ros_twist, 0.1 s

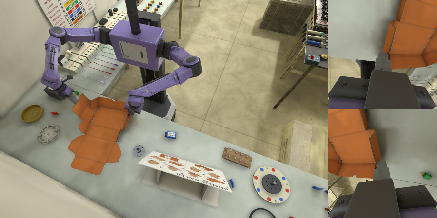R 558 -229 144, -3 28 -96, 9 -95 -28, 0. L 521 155 145, 3 -29 -96, 10 -95 29, 0. Base. Camera 967 559 1105, -48 -21 -85, -35 94 -3

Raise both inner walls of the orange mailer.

right_twist: {linear: {x: -0.010, y: 0.105, z: -0.002}, angular: {x: -0.18, y: -0.19, z: 1.05}}
right_gripper: {position: 0.040}
left_twist: {linear: {x: 0.098, y: -0.036, z: 0.010}, angular: {x: 0.23, y: -0.02, z: 0.01}}
left_gripper: {position: 0.040}
cmd_vel: {linear: {x: 0.000, y: 0.000}, angular: {z: 0.00}}
